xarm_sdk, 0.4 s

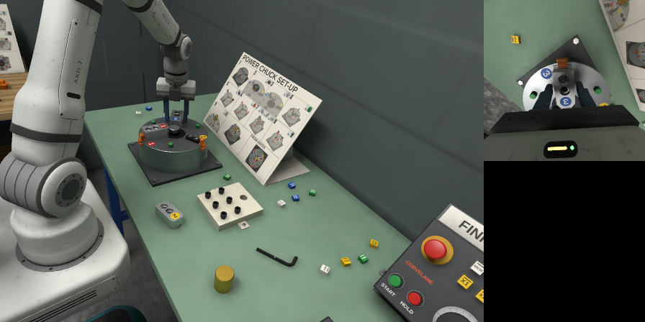R 467 255 975, 0 0 -100, 82 -57 0, 47. Base. Camera 29 -556 1474, 55 60 -58, 79 -61 12
arm.set_servo_cartesian([467.4, 255.3, 974.9, 179.9, -0.2, 55.1])
arm.set_gripper_position(363)
base.move(0.0, 0.0, 0.0)

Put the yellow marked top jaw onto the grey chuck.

arm.set_servo_cartesian([467.4, 255.3, 995.5, 179.9, -0.2, 55.1])
base.move(-0.1, 0.0, 0.0)
